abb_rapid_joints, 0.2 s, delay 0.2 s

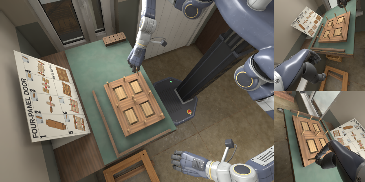R joints 59 91 -100 121 69 -47 28, 417 -118 112, 0 -1 -100, 74 67 0, 0, tips 13 38 125, 22 45 124, 7 59 127, -10 41 61, -20 38 55. L joints 89 86 -87 93 112 -66 -46, 434 384 143, 0 0 -100, -71 70 0, 45, tips 14 -17 125, 21 -78 126, 4 -77 126, -13 -78 122, -28 -80 109. Torso joints 536. Base. Camera 657 256 825, -23 -32 -92, -90 42 8
T_ROB_R: MoveAbsJ [58.6,91.5,-100.0,120.6,69.2,-46.7,27.6], vmax, fine, tool0;
T_ROB_R: g_MoveTo 0.0;
T_ROB_R: Set_thumb [13.4,38.0,124.6];
T_ROB_R: Set_index [22.3,45.3,123.9];
T_ROB_R: Set_middle [7.2,58.5,127.3];
T_ROB_R: Set_ring [-9.9,41.0,60.5];
T_ROB_R: Set_little [-20.4,38.0,55.2];
T_ROB_L: MoveAbsJ [89.4,85.8,-87.0,92.7,111.7,-65.8,-46.5], vmax, fine, tool0;
T_ROB_L: g_MoveTo 45.4;
T_ROB_L: Set_thumb [14.3,-16.8,124.8];
T_ROB_L: Set_index [21.1,-77.6,125.8];
T_ROB_L: Set_middle [3.6,-77.0,125.8];
T_ROB_L: Set_ring [-12.8,-78.3,122.0];
T_ROB_L: Set_little [-27.7,-79.6,109.2];
Set_torso [535.7];
Set_base [0.0,0.0,0.0];

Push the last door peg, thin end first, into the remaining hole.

T_ROB_R: MoveAbsJ [58.5,91.2,-100.3,120.5,68.8,-46.6,27.7], vmax, fine, tool0;
T_ROB_R: Set_thumb [15.2,41.9,123.6];
T_ROB_R: Set_index [22.5,46.7,124.0];
T_ROB_R: Set_middle [7.1,56.9,126.8];
T_ROB_R: Set_ring [-10.1,41.4,61.0];
T_ROB_R: Set_little [-20.3,38.8,55.3];
T_ROB_L: g_MoveTo 44.9;
T_ROB_L: Set_thumb [14.4,-16.9,124.8];
T_ROB_L: Set_index [21.1,-77.5,125.6];
T_ROB_L: Set_ring [-12.8,-79.0,121.9];
T_ROB_L: Set_little [-27.7,-79.3,109.1];
Set_base [0.1,0.0,0.0];
